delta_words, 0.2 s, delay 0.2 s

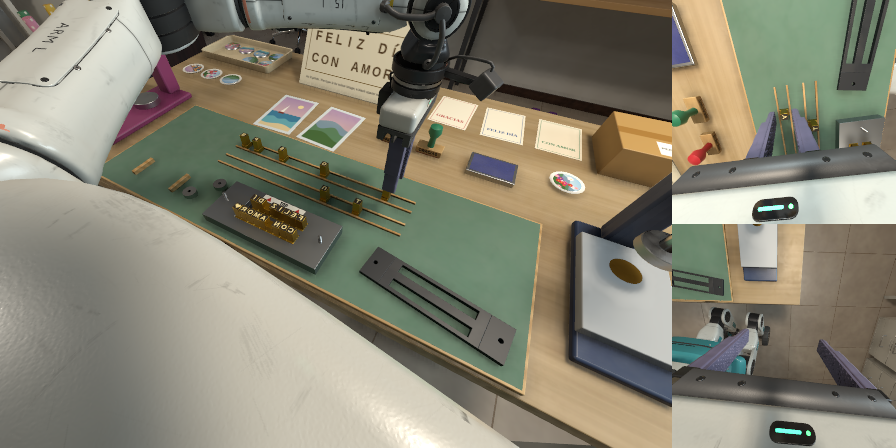R 390 138 -104, 0 100 0, 82 0 -58, 128. L 106 349 368, 0 100 0, -47 0 -88, 30. Base. Head 35 53. Camera 1177, 0 80 60, 100 0 0

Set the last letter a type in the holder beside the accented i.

R right 0 L left 1 down 16 tipaway 0 B500500500
